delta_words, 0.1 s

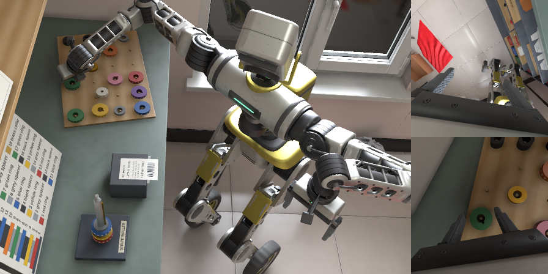R -357 1275 1236, -31 86 41, 80 0 60, 65. L 346 1038 578, 0 100 0, -72 0 69, 110. Base. Camera 1323, 7 78 62, 100 -9 0

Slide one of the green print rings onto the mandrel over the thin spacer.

R down 17 near 1 tipaway 0 B500500500
